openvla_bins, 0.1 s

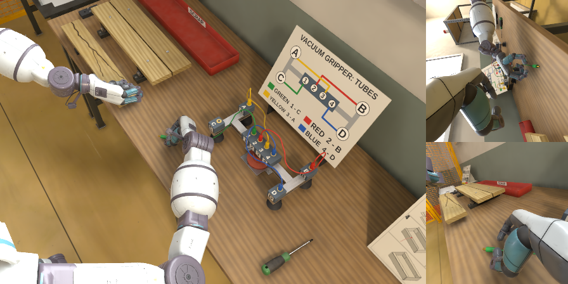R -165 -25 1474, -62 29 73, 31 -77 56, 9, tips 24 38 133, 26 80 136, 9 54 92. L -275 -195 1385, 61 -32 72, -77 -47 44, 10, tips 24 -37 133, 26 -79 135, 9 -54 93. Camera 1229, 0 -56 -83

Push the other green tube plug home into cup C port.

127 129 129 128 128 128 19 128 128 128 128 128 128 128 128 128 128 128 128 128 128 128 21 128 128 128 128 128 128 128 128 128
